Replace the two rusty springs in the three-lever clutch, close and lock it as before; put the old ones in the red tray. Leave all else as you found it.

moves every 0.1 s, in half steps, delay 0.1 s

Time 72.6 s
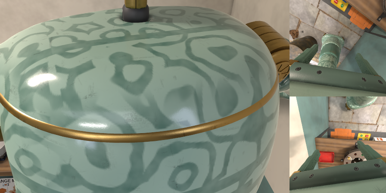C533 R571669460501600499407501464110e607592403 L473669422500600500594500535110e415597382

hold
B501501498
B503503491
B507506482
B511509472
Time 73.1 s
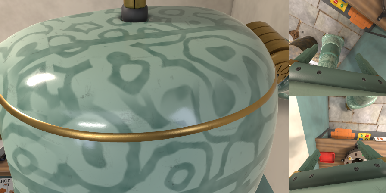C533 R572669459501600499406500466110e607592402 L474669423500600500594500534110e415597383

L498500501 B514513464
B517515455
B520518448
R499498498 B523520440
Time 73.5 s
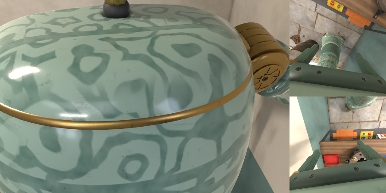C533 R578670454501600499403501477110e606592394 L476669429500600500597500523110e414597395

B526522434
B528523429
B530524424
B531526420
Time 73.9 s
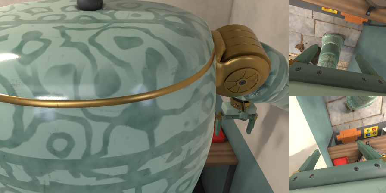C533 R586669444501600499400500496110e603592380 L481669439500600500600500503110e414597416

B533527418
B533527417
B533527416
B533527416
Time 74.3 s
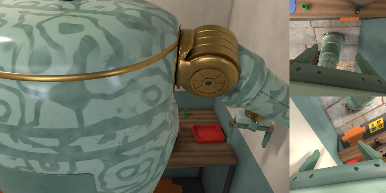C533 R594669427500600499403500523110e592592359 L492669450500600500597500476110e422597450

B533527417
B532526420
B530524424
B528523429
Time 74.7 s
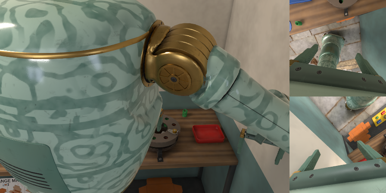C533 R597669413500600499410500543110e583592348 L503669457500600500590500457110e432597468

B526522434
B523520441
B520517448
B517515455
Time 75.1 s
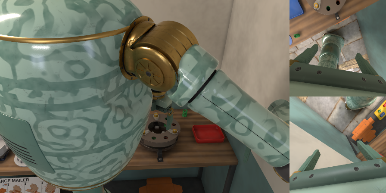C533 R598669400500600499419500559110e571592339 L513669461500600500581500441110e446597486

B514512463
B510509473
B507506482
B504504491
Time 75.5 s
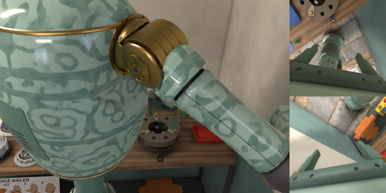C533 R597670393500600499425500567110e564592334 L519669462500600500574500433110e456597494

hold
hold
hold
hold
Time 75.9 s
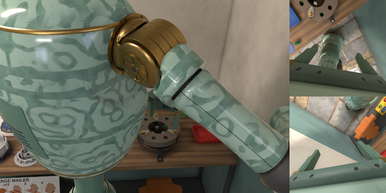C533 R597669392500600499426501567110e562592334 L519669462500600500574500432110e457597496

hold
hold
L501500502
L506498504501502497500
L514496510501502491500
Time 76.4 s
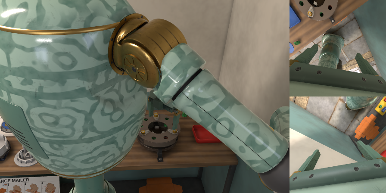C533 R597669392500600499426500567110e562592334 L519669463500600500574500432110e457597496

L523496520502504487500
L531494532505508482500e496490514
L542490539507510477500e495484518
L552484548510514472500e492484520
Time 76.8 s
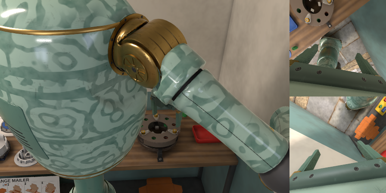C533 R597670392500600499426500567110e562592334 L524669466508600502571495430110e456597497

L560478554510518467500e490486520
L567468562515522462500e487484523
L573458569520528458500e485480526
L577444574525534454500e484478528
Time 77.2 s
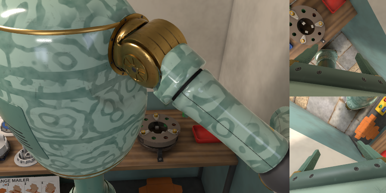C533 R597669392500600499426500567110e562592334 L538663479535593508557486419110e454592503

L577430576531538452500e481476532
L577414574538544450500e478476530
L571400569544550448500e476472531
L563388564552554447500
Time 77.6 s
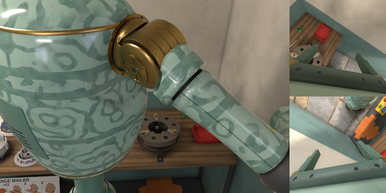C533 R597669392500600499426500567110e562592334 L554648495567573513526493404110e450586509

L551382553559558449500
L536378539566562451500
L519378525573566453500
L501386510581568457500
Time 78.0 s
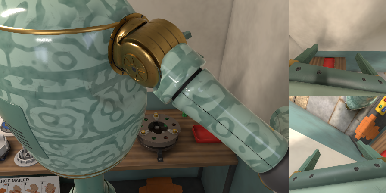C533 R597670392500600499426500567110e562592334 L563627504589545505492527404110e446581514

L487394498586572459500
L475406487593574463500
L466418480597574468500
L459430478595574475500e491440518
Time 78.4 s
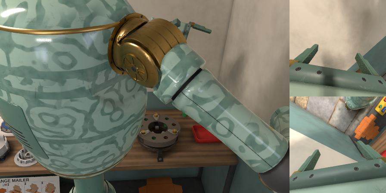C533 R597669392500600499426500567110e562592334 L562605505594524477468580450110e440572519

L451444485591574483500e492438513
L439460499588572492500e495434510
L428474517584568500500e490432508
L419484537580562507500e489432506
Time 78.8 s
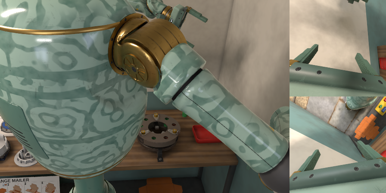C533 R597669392500600499426500567110e562592334 L552593502578538450473592528110e438559523

L414488553574556514500e490438503
L412482567569550519500e487438500
L410478578563542526500e487444498
L409470582556534530500e488446496
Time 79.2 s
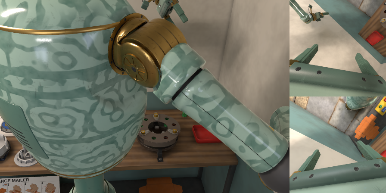C533 R597669392500600499426501567110e562592334 L534590512552571453490561579110e435546523

L411462582550528530500e485448494
L414456579543520530500e487450494
L419450573537514530500e487454492
L422448563530510528500e487460492
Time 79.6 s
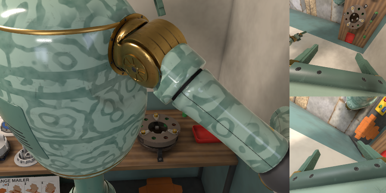C533 R597669392500600499426500567110e562592334 L516583529528593474499527596110e431535523

L429448555525506525500e487466492
L438452543522502522500e489470493
L448456534516500518500e489474493
L456462527513498515500e492478494
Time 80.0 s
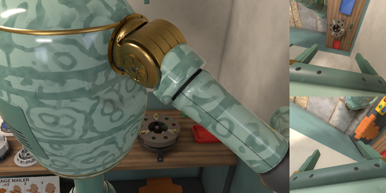C533 R597669392500600499426501567110e562592334 L500571541508599493500507600110e428527521

L465468522510498511500e494482496
L473476515508498510500e499488496
L482484508
L490492503
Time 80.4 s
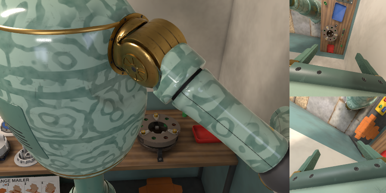C533 R597670392500600499426500567110e562592334 L493565546501600499499501600110e426524520

L496496501501498502500
hold
hold
R481464519
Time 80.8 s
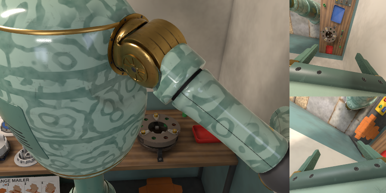C533 R597669392500600499426501567110e562592334 L492564546500600500498500600110e426524520

R461430540
R451412550
R449414550
R449414550
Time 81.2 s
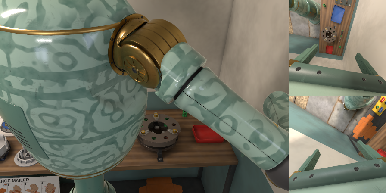C533 R591658399500600499426501567110e565588334 L492564546500600500498500600110e427524520

R452414552
R451412550
R451412550
R449412550
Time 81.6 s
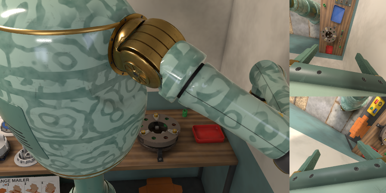C533 R581640409500600499426501567110e569585339 L492564546500600500498500600110e427524520

R450414552
R452414552
R451414550
R451414550
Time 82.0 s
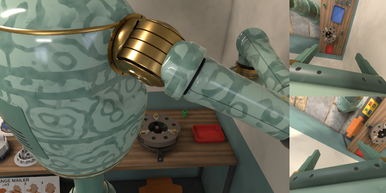C533 R571622420500600499426501568110e575580350 L492564546500600500498500600110e427524520

R454420545e522458567
R471448528e511474547
R489480510
R497498499500500500500
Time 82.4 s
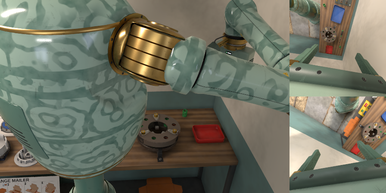C533 R562607429500600499426501567110e579572362 L492564546500600500498500600110e427524520

L501498496
hold
hold
R499498503
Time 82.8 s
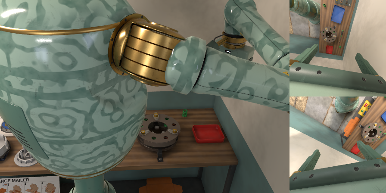C533 R562607429500600499426501567110e579572362 L493564546500600500498500600110e426524520

R500498506502500499500
R502498514506502498500
R502496520510506499500e501496504
R503494528512508498500e502490508
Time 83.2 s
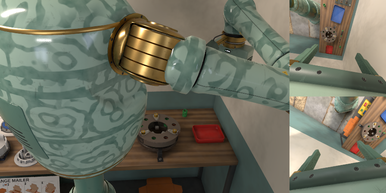C533 R562607430501600501427500568110e579572363 L492564546500600500498500600110e426524520

R504492539516508497500e502490512
R505488547520508496500e502494512
R508484556525508494500e502492512
R511480566529508493500e502492514
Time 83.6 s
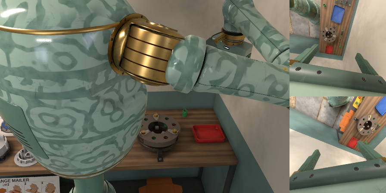C533 R563605438503599511431494572110e579570365 L492564546500600500498500600110e426524520

R513472573534506489500e502490514
R515464584538504488500e502486520
R517454591544502486500e502488518
R519442597548500484500e502486518
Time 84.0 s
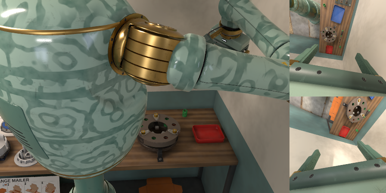C533 R566600453511594533433482572110e580568369 L492564546500600500498500600110e426524520

R520430601550494479500e503484516
R522418600554490472500e502480518
R524406593556484465500e501484515
R522392586556478459500e502484506
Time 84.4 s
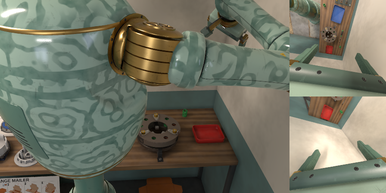C533 R570587474521574563427468561110e580564373 L492564546500600500498500600110e426524520

R517384577555474448500e501484508
R507374567552472441500e502480506
R491370556550468433500e501482508
R473370545550464427500e500484506
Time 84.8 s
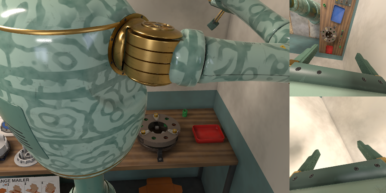C533 R574564491526536589409478536110e581560376 L492564546500600500498500600110e426524520

R454378532547462419500e500484506
R435390519542460415500e500482506
R418410508537460408500e499484509
R405432499534458405500e499482509
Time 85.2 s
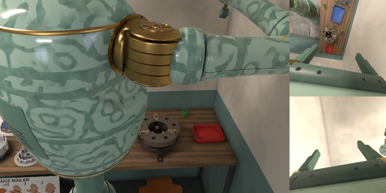C533 R565539499508495600404525509110e581556377 L492564546500600500498500600110e427524520

R396462490528458400500
R396494484522456400500
R400518478514454403500e499474509
R412542474506454408500e497470511
